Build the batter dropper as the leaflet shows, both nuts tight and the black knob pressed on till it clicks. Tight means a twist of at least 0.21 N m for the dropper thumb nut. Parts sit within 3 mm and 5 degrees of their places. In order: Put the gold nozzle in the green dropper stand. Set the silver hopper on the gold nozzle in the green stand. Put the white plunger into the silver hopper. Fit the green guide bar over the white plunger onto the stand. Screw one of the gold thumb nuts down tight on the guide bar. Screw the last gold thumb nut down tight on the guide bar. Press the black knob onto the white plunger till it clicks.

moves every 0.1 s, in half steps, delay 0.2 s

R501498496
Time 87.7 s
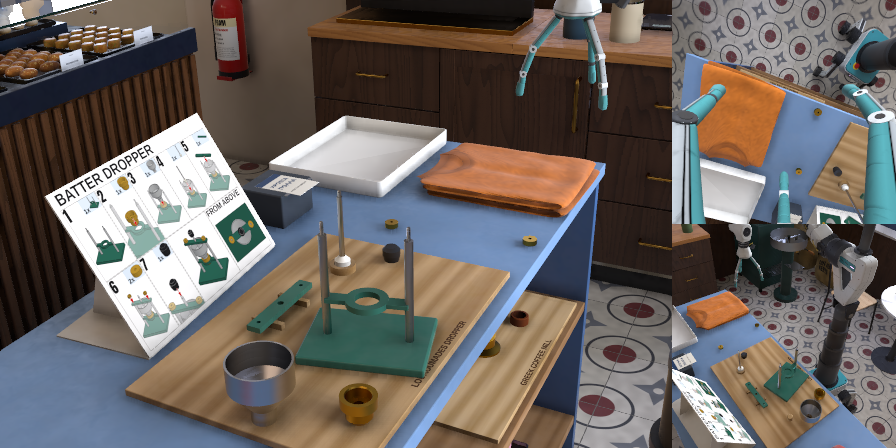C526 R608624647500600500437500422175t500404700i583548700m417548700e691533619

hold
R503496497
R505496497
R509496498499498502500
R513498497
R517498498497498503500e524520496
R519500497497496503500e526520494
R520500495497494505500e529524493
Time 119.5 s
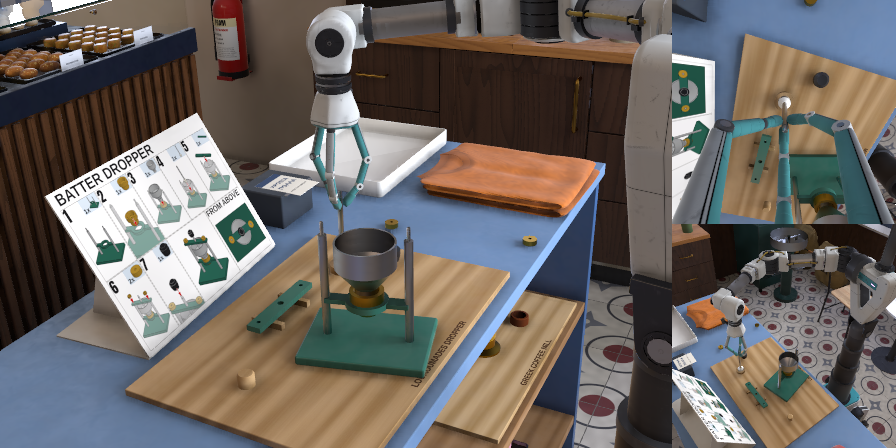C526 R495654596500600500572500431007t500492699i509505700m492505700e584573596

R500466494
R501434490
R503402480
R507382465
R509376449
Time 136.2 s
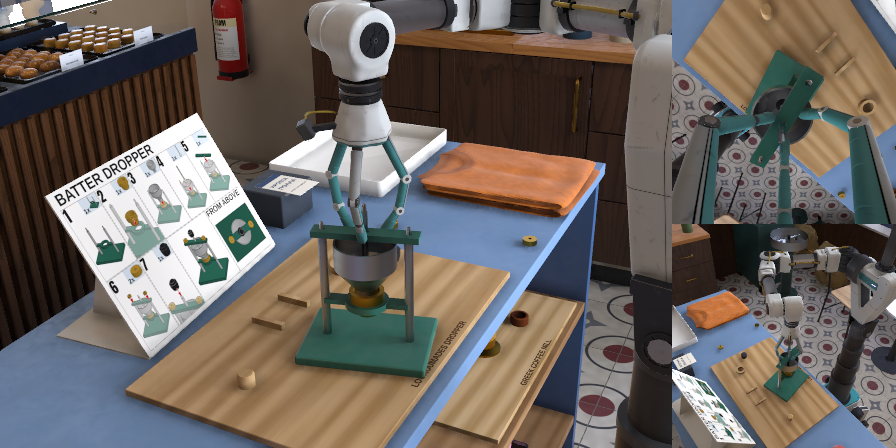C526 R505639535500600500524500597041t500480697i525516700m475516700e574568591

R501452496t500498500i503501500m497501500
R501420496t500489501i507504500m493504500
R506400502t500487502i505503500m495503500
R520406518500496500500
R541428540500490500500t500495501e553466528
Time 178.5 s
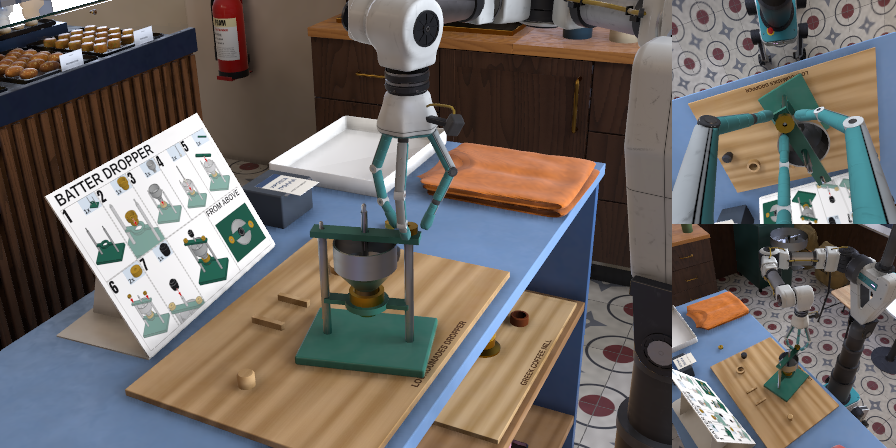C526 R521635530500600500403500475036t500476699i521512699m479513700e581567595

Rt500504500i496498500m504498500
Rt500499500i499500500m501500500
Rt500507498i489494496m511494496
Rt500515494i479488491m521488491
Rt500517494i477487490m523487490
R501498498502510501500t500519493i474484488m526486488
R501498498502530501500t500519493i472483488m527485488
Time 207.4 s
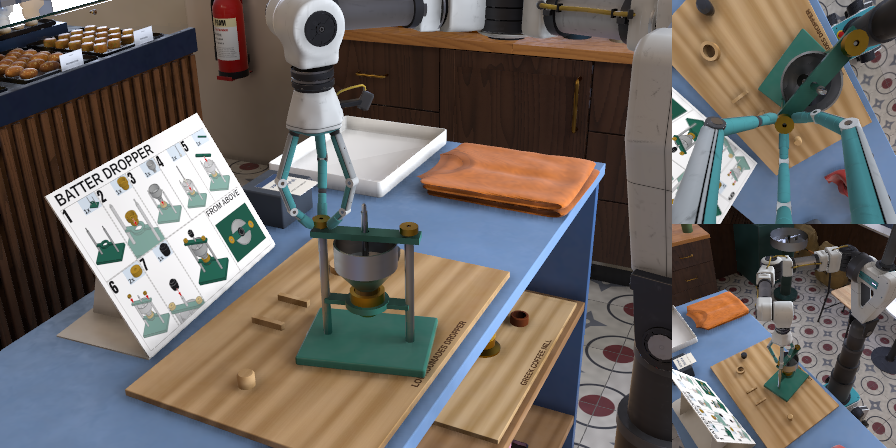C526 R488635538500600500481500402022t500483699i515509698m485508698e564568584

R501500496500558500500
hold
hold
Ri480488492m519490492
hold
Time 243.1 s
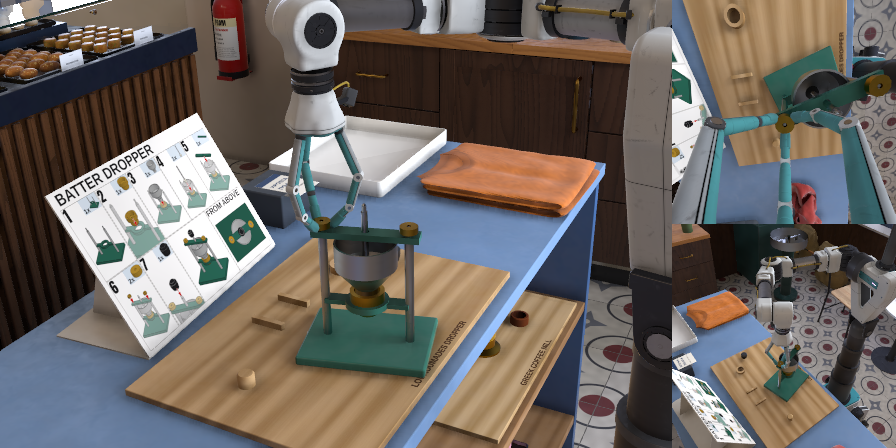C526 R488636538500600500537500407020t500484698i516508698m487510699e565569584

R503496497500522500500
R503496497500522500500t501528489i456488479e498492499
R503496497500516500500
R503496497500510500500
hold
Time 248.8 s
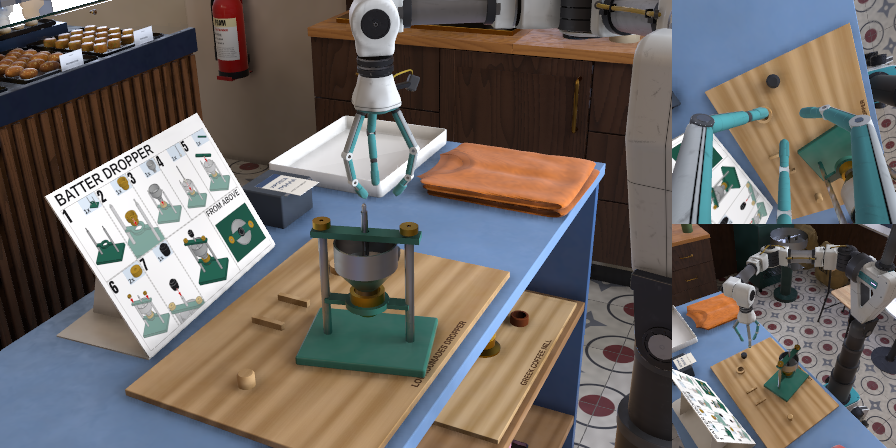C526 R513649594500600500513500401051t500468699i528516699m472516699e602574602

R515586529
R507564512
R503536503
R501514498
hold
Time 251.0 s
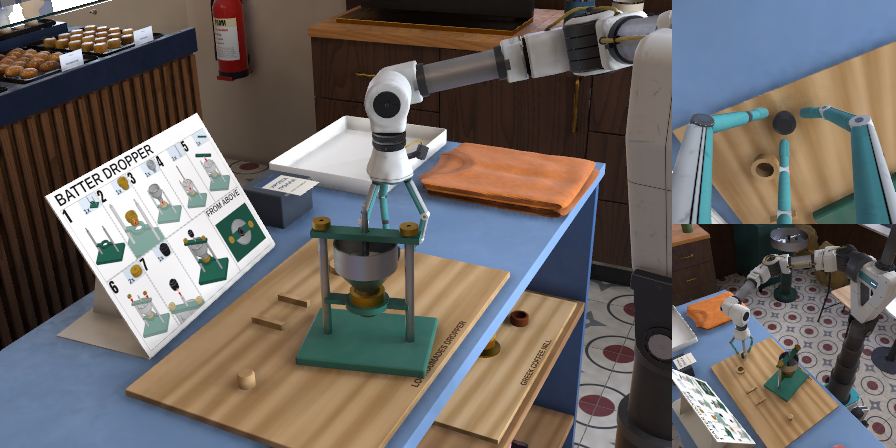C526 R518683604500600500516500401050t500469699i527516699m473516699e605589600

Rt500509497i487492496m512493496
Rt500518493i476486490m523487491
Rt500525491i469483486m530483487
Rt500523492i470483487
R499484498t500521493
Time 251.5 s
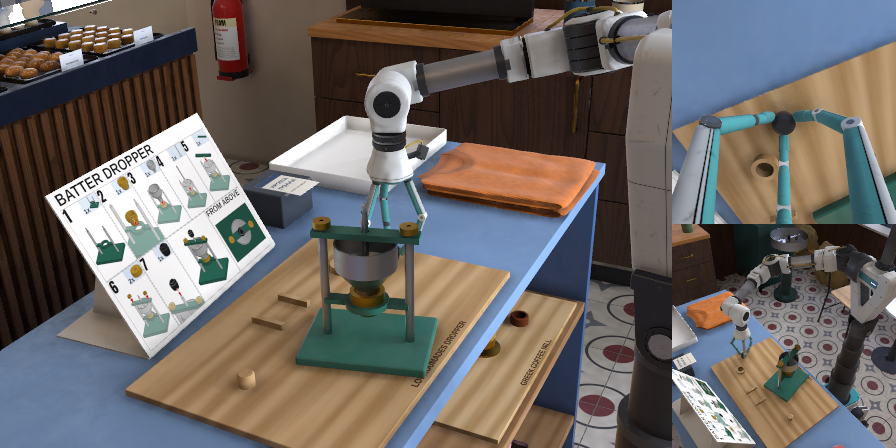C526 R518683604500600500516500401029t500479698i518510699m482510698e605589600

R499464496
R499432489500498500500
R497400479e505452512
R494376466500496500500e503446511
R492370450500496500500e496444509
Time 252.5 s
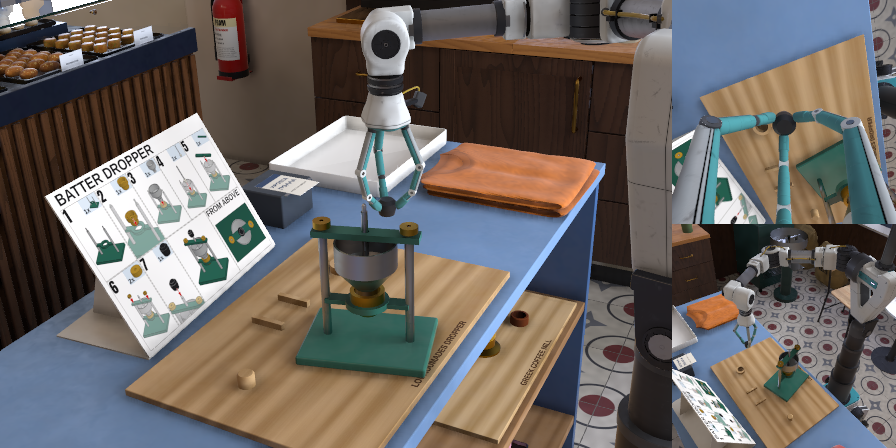C526 R516653594499600500519501402027t500481698i517510699m482510698e604576603

R484404395500492500500m530484488
R483408390500492500500
R482414386500490500500
R479418383500490500500
R480422379500490500500
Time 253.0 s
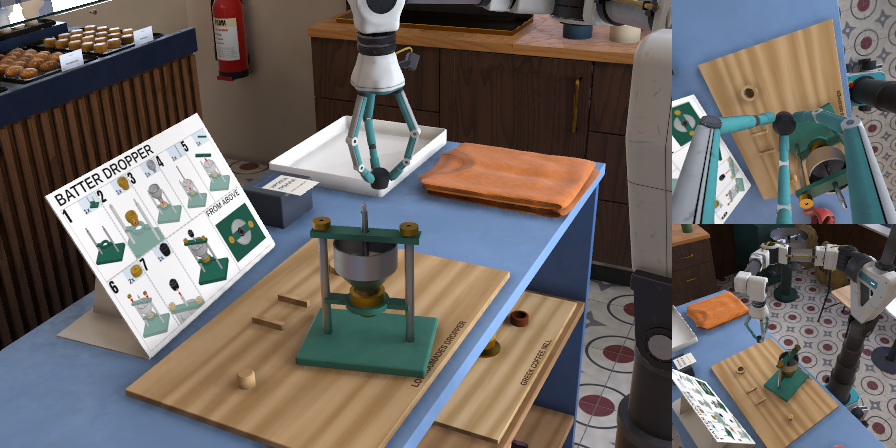C526 R512632574500600500525500403027t500481698i517510699m482510698e596567601

R478428377501490498500
R479436373499490498500
R480456379498490499500
R484486395500492500500
R489514423500494500500
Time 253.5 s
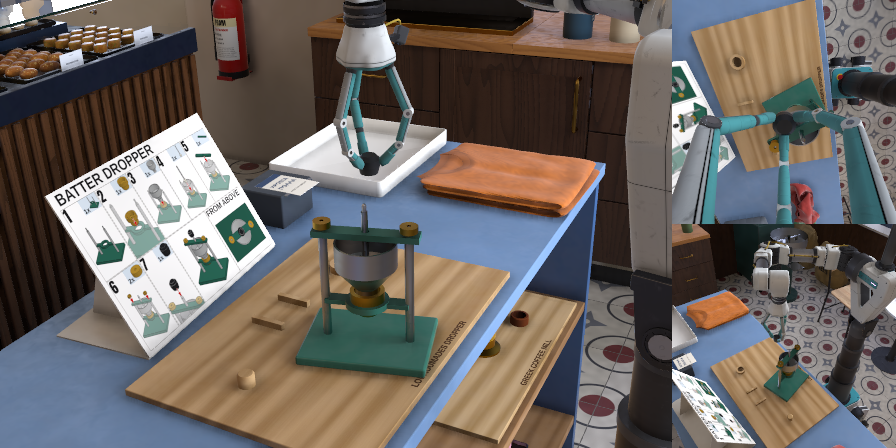C526 R507616549500600501532500405027t500481698i517510699m482510698e580560594

R495534455
R497536479t500520494i470483487m530485487
hold
hold
hold
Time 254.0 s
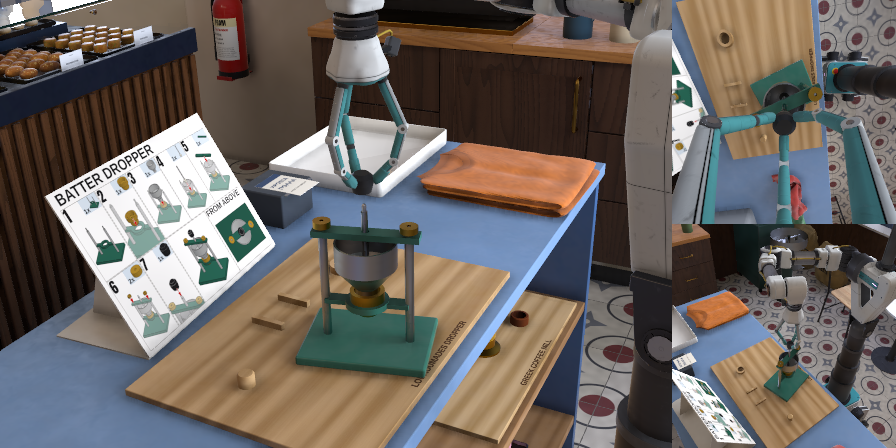C526 R504618534500600500536500407027t500481698i517510699m482510698e571560589

hold
R502506501
R505514503
R505520503
R504522501i469484486
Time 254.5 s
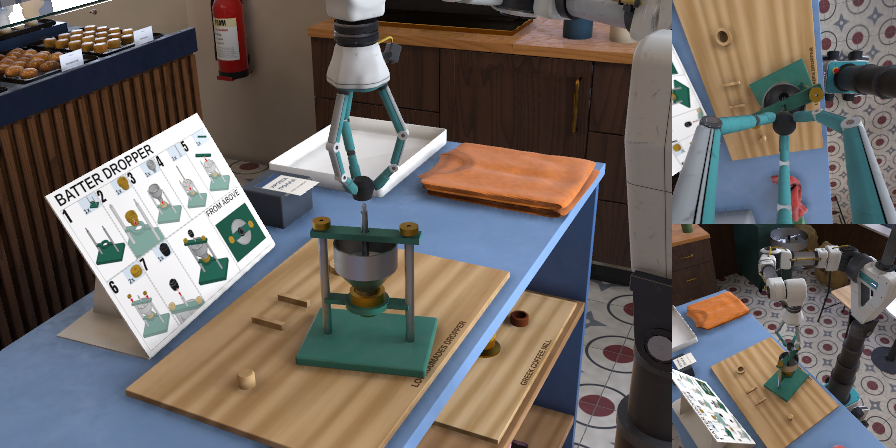C526 R504620534500600500536500407027t500481698i518510699m482511698e571561589

R501522498
R501522496
R501522496
R501520496
R501518498
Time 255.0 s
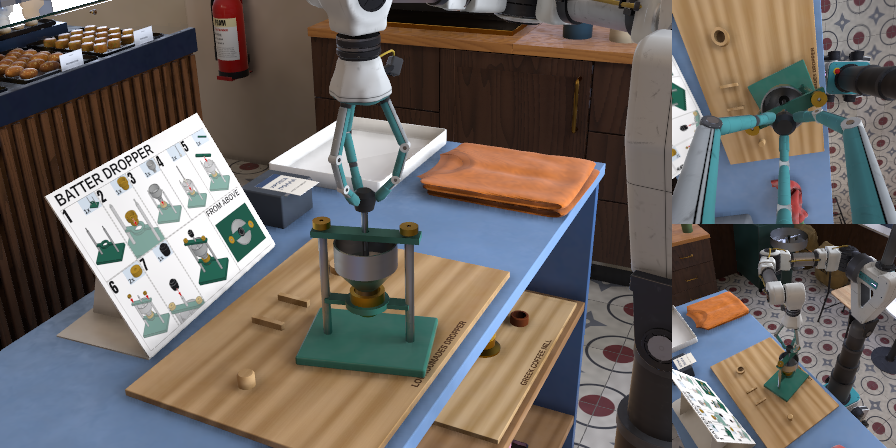C526 R505625534500600500536500407027t500481698i517511699m482511698e573564590

R501524498
R498528499
R500532500t500522493i472483488m529484489
R501532498
hold
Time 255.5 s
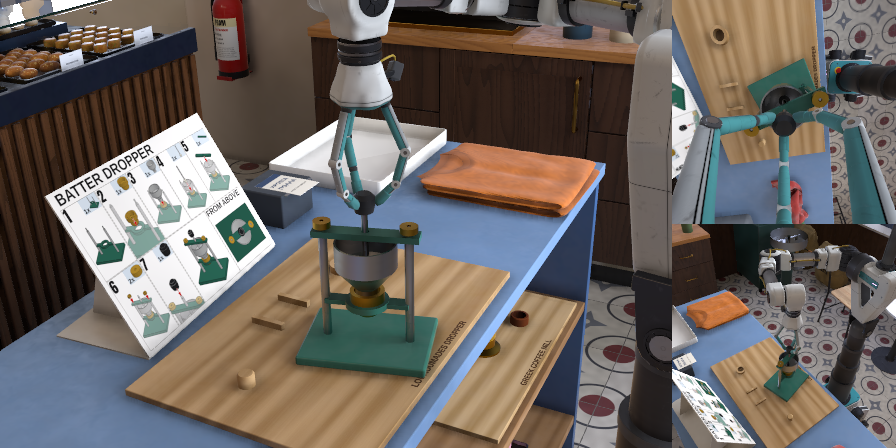C526 R505626534499600500536500407027t500481698i517510698m482510697e573565590

hold
R500520500
R501508498
R501498498
R501486498
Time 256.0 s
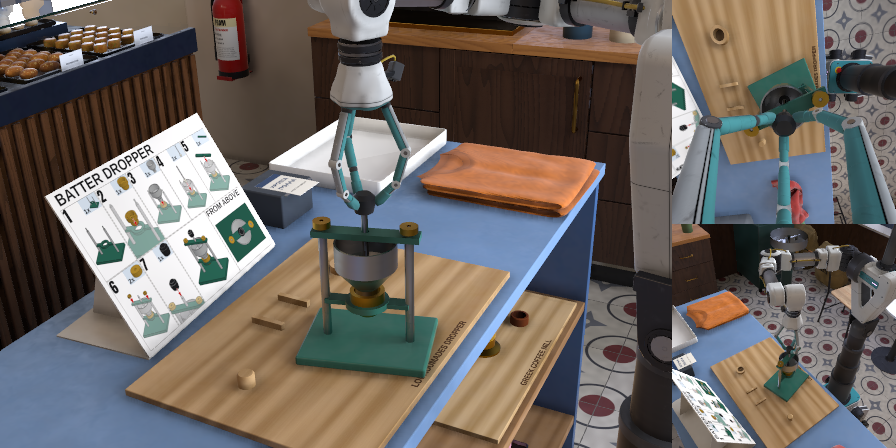C526 R505626534499600500536500407027t500481698i517510697m482510697e573565590

R502476499
R503468497
R503472497
hold
hold
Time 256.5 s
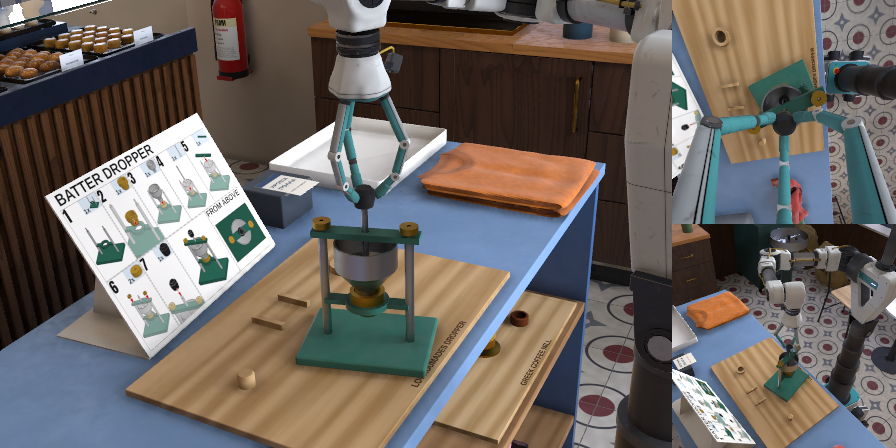C526 R505622535500600500536500407027t500481698i518510698m482511698e573563590

hold
hold
R501504496
R501514496
R501522496
R501522496
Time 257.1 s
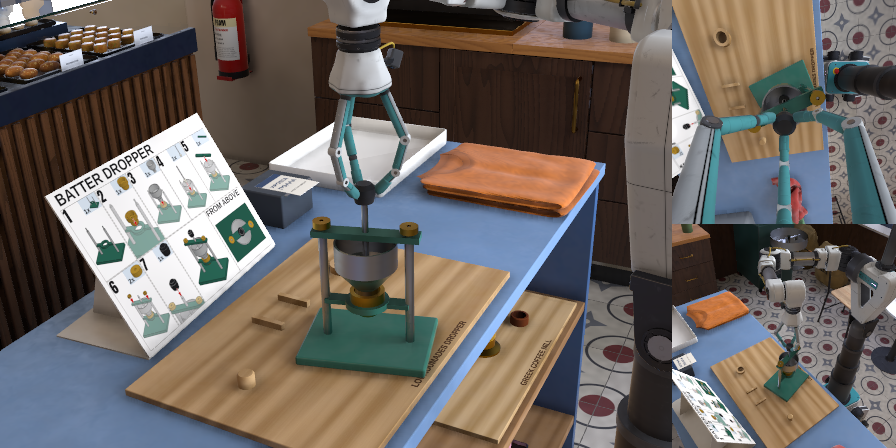C526 R505622534500600500536500407027t500481698i518510698m482511698e573563590

R501516496
hold
hold
R501500498t500516495i477487492m522487492
R499498498t500505499i492495498m508495498
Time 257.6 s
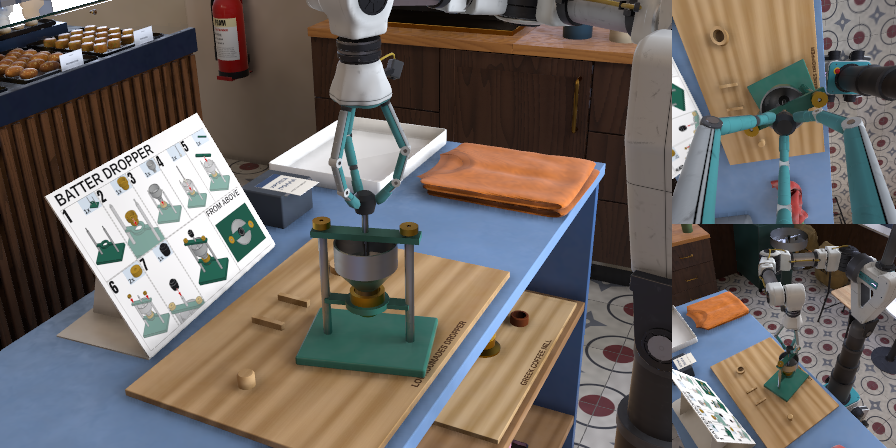C526 R505625534500600500536500407027t500481698i518510698m482511698e573565590

Rt500499500i501500500m499500500
R501492498t500499500i501500500m499501500
R501478496t500499500i501501500m499501500
R501458496t500498500i501501500m499501500
R501432496t500494500i505503500m495503500e501458498
R501414496t500487500i511506500m490506500e499448496
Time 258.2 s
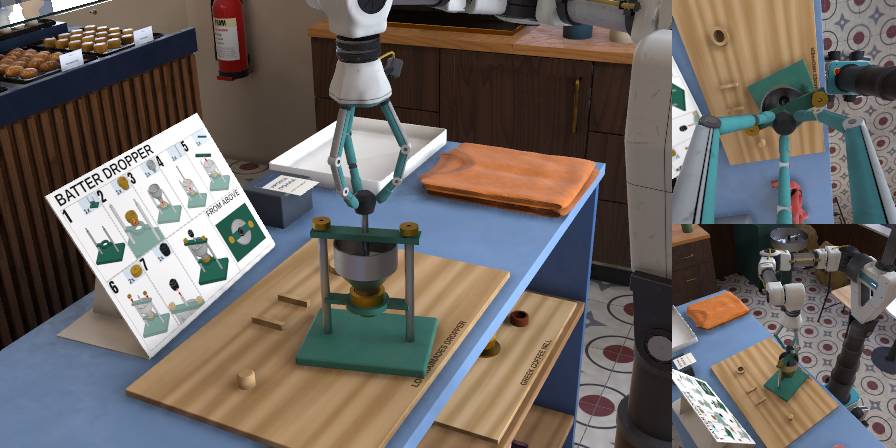C526 R505624535500600500536500407032t500479698i520511699m480512699e573564590

R501400496t500483501i514508501m486508501e505424495
R501400496e508420494
R501410496e510420492
R501430496t500498500i502501500m498501500e512432493
R499456496e510454494
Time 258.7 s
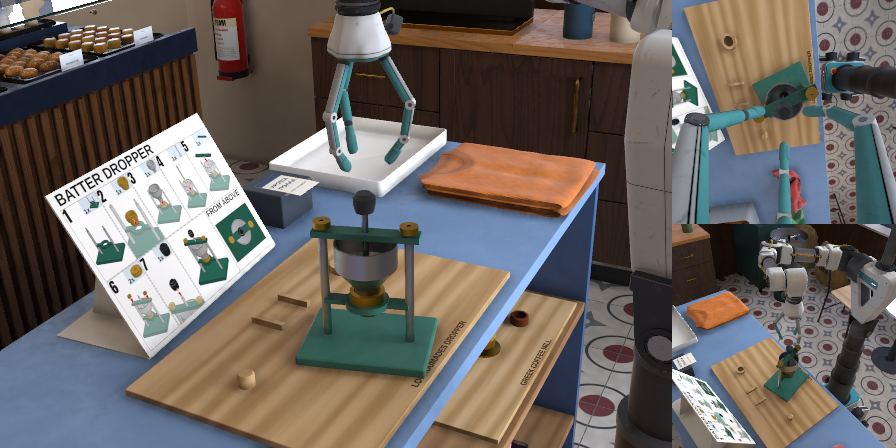C526 R505607535500600500536500407065t500461699i533520700m466520699e573552589

hold
Ri501500500
hold
hold
hold
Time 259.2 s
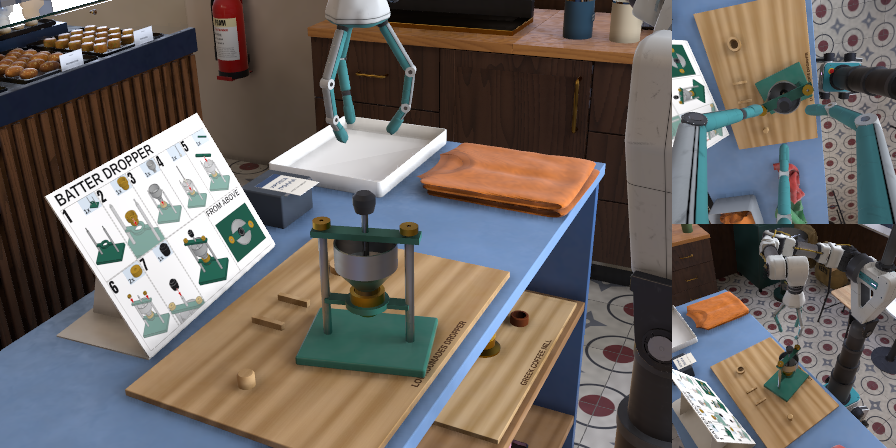C526 R505598534500600500536500407069t500459699i535520700m465521700e574542587

hold
hold
hold
hold
hold
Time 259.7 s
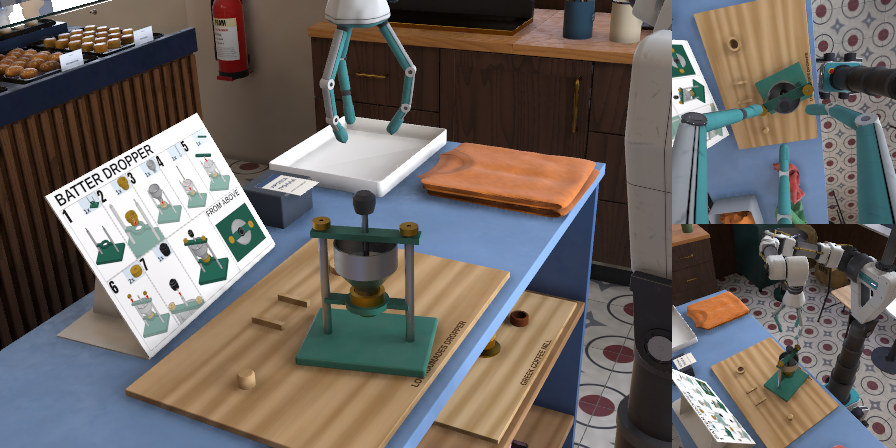C526 R505598534500600500536500407069t500459699i536520700m465521700e574542587

hold
hold
hold
hold
hold
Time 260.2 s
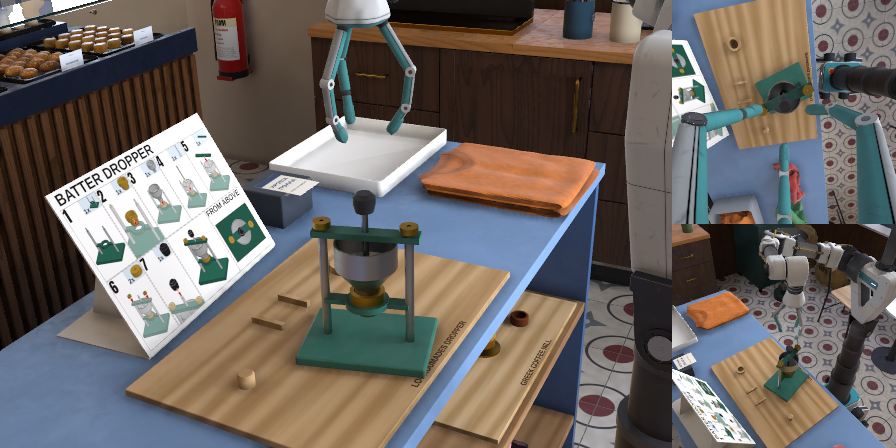C526 R505598534500600500536500407069t500459699i536520700m465521700e574542587

done
